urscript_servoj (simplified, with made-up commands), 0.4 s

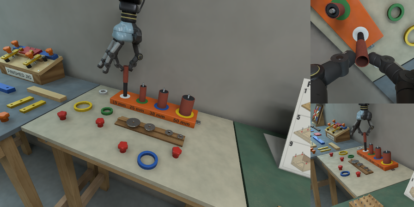R joints 42 40 34 98 -26 52 -122, 709 -202 176, -2 3 -100, -57 82 4, 17, tips 0 -22 175, 30 95 176, 0 18 177, -30 102 174. Torso joints 570. Camera 49 -370 384, 87 2 -49, 9 -99 12
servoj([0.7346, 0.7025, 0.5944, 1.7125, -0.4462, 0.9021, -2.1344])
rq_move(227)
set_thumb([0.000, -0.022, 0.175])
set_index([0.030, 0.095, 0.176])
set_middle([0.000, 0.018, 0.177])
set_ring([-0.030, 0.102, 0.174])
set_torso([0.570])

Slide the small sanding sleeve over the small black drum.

servoj([0.7313, 0.7109, 0.5892, 1.7148, -0.4518, 0.8911, -2.1313])
rq_move(251)
set_thumb([0.000, -0.009, 0.171])
set_index([0.030, 0.094, 0.176])
set_middle([0.000, 0.000, 0.170])
set_ring([-0.030, 0.108, 0.170])
